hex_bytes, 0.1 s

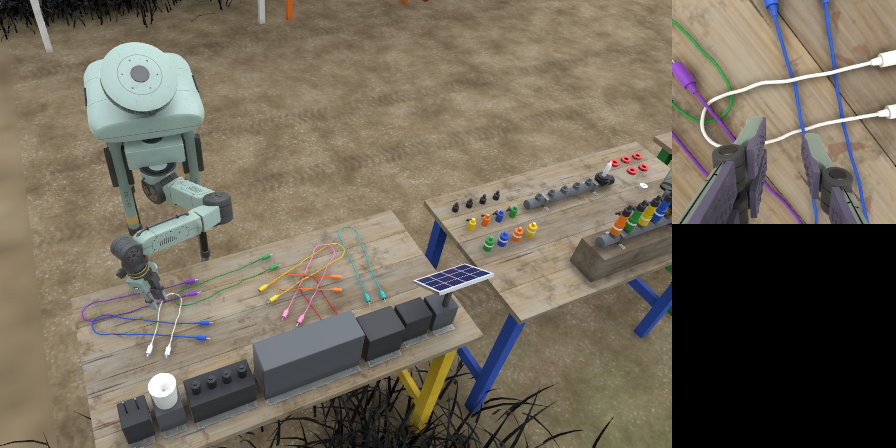R -466 1476 1090, 19 98 2, -24 6 -97, 26. Base. Camera 2399, 5 71 71, 100 -7 0

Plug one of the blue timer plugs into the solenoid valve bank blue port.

800800800800800800C7D93F85282A
